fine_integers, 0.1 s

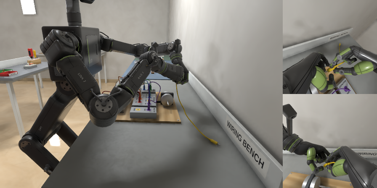R 518 -14 189, 14 71 -69, 99 -11 9, 0, tips 15 39 124, 25 57 126, 6 49 124, -10 43 56, -22 42 51. L 518 1 167, -50 -55 -66, -87 33 38, 14, tips 17 -26 107, 17 -68 108, 6 -43 69, -10 -40 60, -21 -39 54. Base. Camera 405 -878 407, -6 94 -33, 100 7 0
51811,-1424,18926,-18509,-17181,-8789,0,1483,3931,12425,2455,5729,12644,570,4934,12393,-980,4320,5570,-2179,4191,5084,51798,65,16679,14571,-17830,1558,1450,1729,-2578,10685,1730,-6789,10769,632,-4267,6909,-982,-4026,6031,-2131,-3899,5432,0,0,0

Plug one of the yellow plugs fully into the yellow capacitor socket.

51797,-1420,18949,-18506,-17180,-8792,0,1636,5512,11835,2177,4608,12249,598,4472,12157,-991,4375,5539,-2143,4191,5078,51907,156,16767,14575,-17829,1559,1439,1693,-2654,10666,1714,-6735,10773,632,-4367,7409,-990,-4050,6278,-2177,-3918,5559,-17,8,0
